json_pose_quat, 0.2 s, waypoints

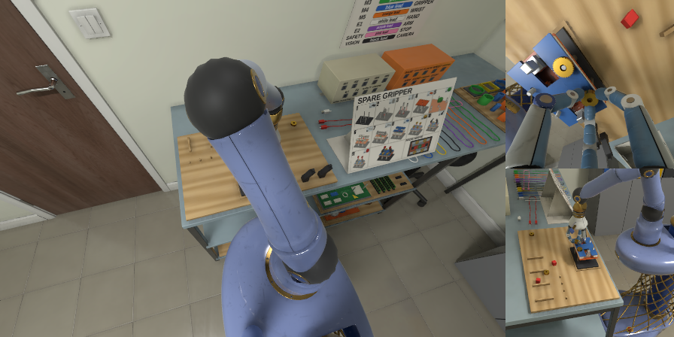R 431 -32 110, 0 0 -100, 43 -91 0, 19, tips 0 -18 146, 15 9 147, -15 9 146. Base. Head -15 57. Camera 8 132 728, 52 -14 -84, -27 -96 0
{"arm": {"position": [0.431, -0.032, 0.110], "rotation": [0.002, -0.976, -0.218, 0.000], "gripper": 0.019, "thumb": [0.000, -0.018, 0.146], "index": [0.015, 0.009, 0.147], "middle": [-0.015, 0.009, 0.146]}, "base": [0.000, 0.000, 0.000], "head": [-0.269, 0.999]}

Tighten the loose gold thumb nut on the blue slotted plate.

{"arm": {"rotation": [0.002, -1.000, 0.025, 0.000], "gripper": 0.004, "thumb": [0.000, -0.006, 0.140], "index": [-0.002, -0.001, 0.137], "middle": [0.001, 0.000, 0.137]}}
